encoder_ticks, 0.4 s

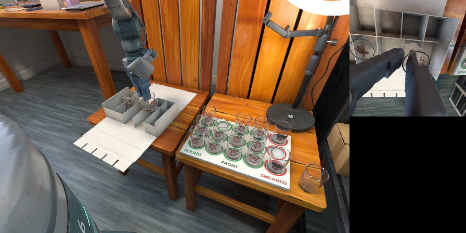R joints -54 66 86 -9 31 -141, 395 464 529, 4 -9 -100, 38 -92 9, 9. Torso joints 32. Base. Camera 249 -139 901, 31 72 -62, 90 -44 -7
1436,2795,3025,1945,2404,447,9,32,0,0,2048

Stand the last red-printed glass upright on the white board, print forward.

1503,2728,3040,1969,2475,533,7,32,0,0,2048
